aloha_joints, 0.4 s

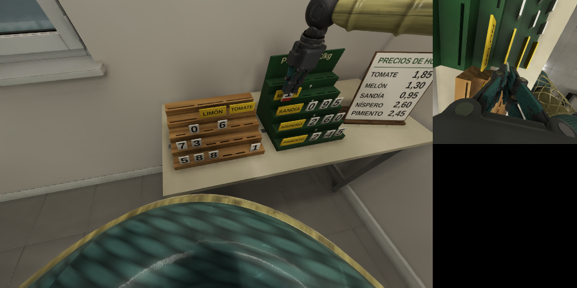R joints 122 34 68 103 -64 -82 -58, 710 -79 250, -1 1 -100, -87 -50 1, 4. Torso joints 541. Base. Head 18 53. Camera 121 22 602, 57 19 -80, 31 -95 0
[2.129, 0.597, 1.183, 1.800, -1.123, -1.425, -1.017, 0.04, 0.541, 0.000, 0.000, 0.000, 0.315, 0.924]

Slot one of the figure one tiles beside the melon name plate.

[2.118, 0.620, 1.173, 1.621, -1.129, -1.500, -1.201, 0.00, 0.541, 0.000, 0.000, 0.000, 0.316, 0.923]
